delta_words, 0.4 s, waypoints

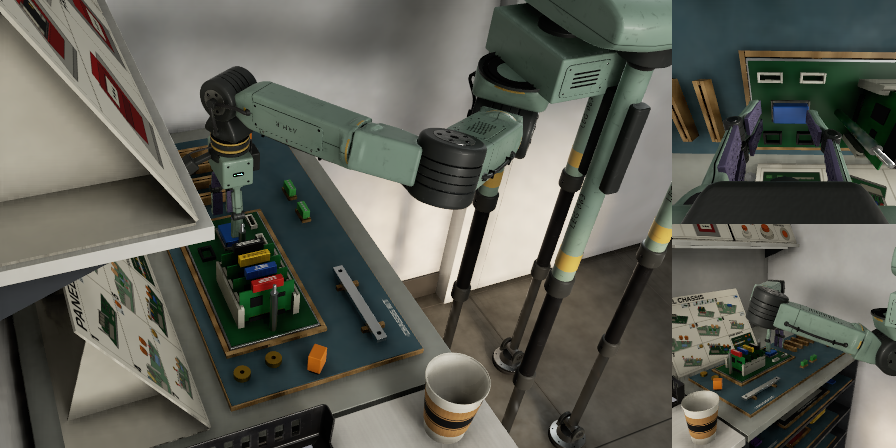R -117 864 1031, -1 100 0, 41 0 -91, 57. Base. Camera 932, 5 64 76, 100 -8 0

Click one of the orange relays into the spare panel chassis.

R left 2 up 14 away 154 ccw 23 close 16 B500500500
